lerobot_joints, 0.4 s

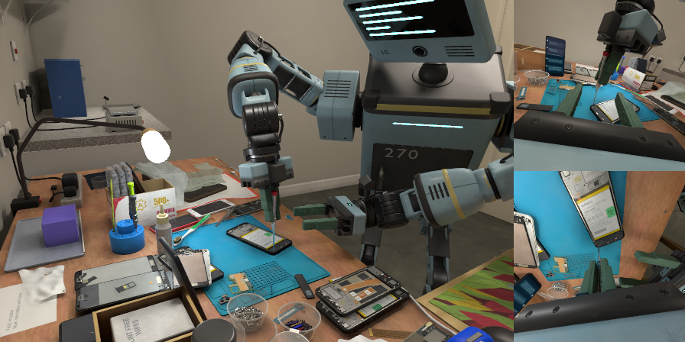R joints -10 136 28 100 -53 51 148, 552 -315 846, 11 18 -98, -85 52 0, 8. L joints 120 -4 -118 89 -37 -44 -48, 521 -253 836, 51 -86 0, -86 -51 0, 60. Torso joints 286. Camera 1232 -104 1169, -90 -33 -30, -34 94 0
{"right_j1.pos": -9.8, "right_j2.pos": 136.3, "right_j3.pos": 27.7, "right_j4.pos": 99.9, "right_j5.pos": -52.6, "right_j6.pos": 51.3, "right_j7.pos": 148.1, "right_grip.pos": 7, "left_j1.pos": 119.8, "left_j2.pos": -4.5, "left_j3.pos": -117.7, "left_j4.pos": 88.6, "left_j5.pos": -37.2, "left_j6.pos": -43.8, "left_j7.pos": -48.3, "left_grip.pos": 55, "t1.pos": 286.3}

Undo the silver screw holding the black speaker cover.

{"right_j1.pos": -10.1, "right_j2.pos": 136.6, "right_j3.pos": 27.7, "right_j4.pos": 99.8, "right_j5.pos": -52.5, "right_j6.pos": 51.0, "right_j7.pos": 148.2, "right_grip.pos": 0, "left_j1.pos": 119.8, "left_j2.pos": -4.5, "left_j3.pos": -117.7, "left_j4.pos": 88.6, "left_j5.pos": -37.2, "left_j6.pos": -43.8, "left_j7.pos": -48.3, "left_grip.pos": 55, "t1.pos": 286.3}
